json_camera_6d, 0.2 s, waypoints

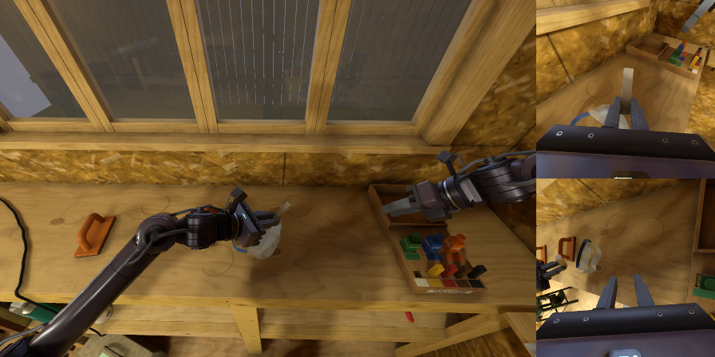R 313 82 534, -50 38 78, 87 24 44, 28. L 13 111 578, 74 3 67, 52 60 -61, 15. Base. Head 0 43. Camera 1645, 0 -73 -68
{"right": {"position": [0.313, 0.082, 0.534], "rotation": [0.027, -0.894, 0.448, 0.866, 0.245, 0.436], "gripper": 0.028}, "left": {"position": [0.013, 0.111, 0.578], "rotation": [0.415, -0.801, -0.431, 0.523, 0.598, -0.607], "gripper": 0.015}, "base": [0.000, 0.000, 0.000], "head": [-0.001, 0.751]}

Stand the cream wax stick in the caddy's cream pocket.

{"right": {"position": [0.292, 0.068, 0.535], "rotation": [0.027, -0.900, 0.435, 0.826, 0.266, 0.498], "gripper": 0.031}, "left": {"position": [0.066, 0.104, 0.579], "rotation": [0.401, -0.748, -0.529, 0.409, 0.663, -0.627], "gripper": 0.013}, "base": [0.001, 0.000, 0.000], "head": [0.004, 0.751]}
